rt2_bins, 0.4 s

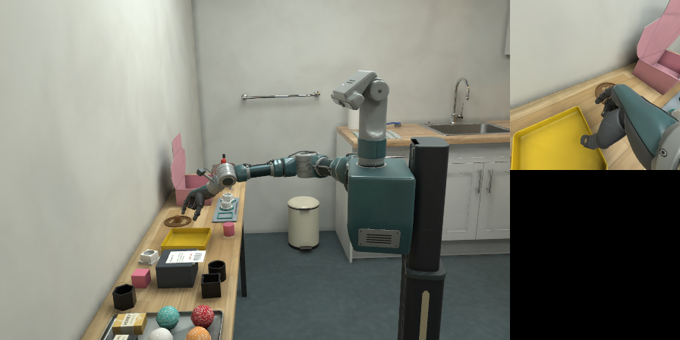R 721 -302 903, 33 41 -85, 78 -62 1, 48, tips 15 3 124, 15 90 125, 6 43 74, -10 40 66, -21 40 59. Base. Camera 109 1133 1501, 22 -94 -27, -97 -22 -4

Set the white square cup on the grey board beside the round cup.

0 149 201 130 121 134 177 125 128 128 128 128 128 128 128 128 128 128 128 128 128 128 128 128 128 128
